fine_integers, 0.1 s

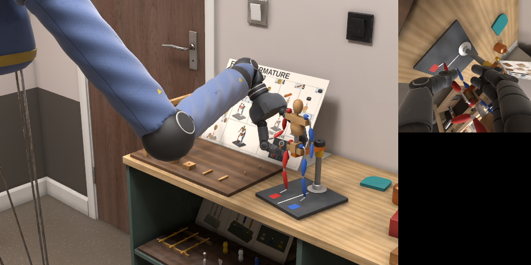R 783 -416 134, 13 -62 -77, 62 -55 55, 27, tips 0 -26 176, 15 24 178, -15 25 178. Base. Camera -439 -1601 825, 56 75 -35, 80 -61 -1
78341,-41646,13425,22966,8699,-1383,2735,0,-2562,17647,1517,2393,17800,-1517,2453,17771,0,0,0

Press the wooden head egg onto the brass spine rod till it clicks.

78329,-41671,13413,22962,8700,-1380,2788,0,-2637,17612,1517,2430,17810,-1517,2488,17781,3,-2,-2
